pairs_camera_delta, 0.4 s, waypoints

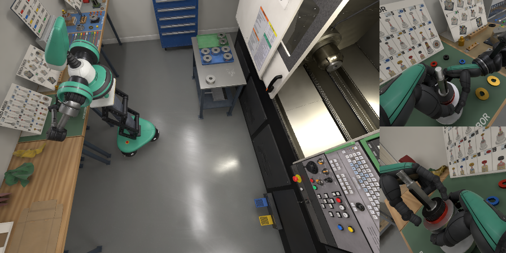R -1166 -171 1528, 43 90 -3, -89 42 -17, 70, tips 15 6 124, 21 90 125, 4 91 126, -13 91 122, -27 88 110. L -1167 -195 1486, 15 -5 99, 97 22 -13, 37, tips 16 -11 124, 15 -82 125, 7 -44 74, -10 -41 66, -21 -39 60. Base. Camera 1361, -2 -43 -90

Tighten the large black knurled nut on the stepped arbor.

R: position x=+0 y=-1 z=+1 rotation rx=+0.3 ry=-0.1 rz=-0.1 grip=-15 thumb thumb_x=+3 thumb_y=+18 thumb_z=-1 index index_x=+0 index_y=-7 index_z=+0 middle middle_x=+0 middle_y=-3 middle_z=+0 ring ring_x=+1 ring_y=-4 ring_z=+0 little little_x=+0 little_y=+2 little_z=-1 | L: position x=-2 y=+0 z=+0 rotation rx=-0.9 ry=-19.3 rz=-38.0 grip=+1 thumb thumb_x=+0 thumb_y=+1 thumb_z=+0 index index_x=+0 index_y=+0 index_z=+0 middle middle_x=+0 middle_y=+0 middle_z=+0 ring ring_x=+0 ring_y=+0 ring_z=+1 little little_x=+1 little_y=+0 little_z=-2 | base forward=+0 left=+0 turn_left=+0.0
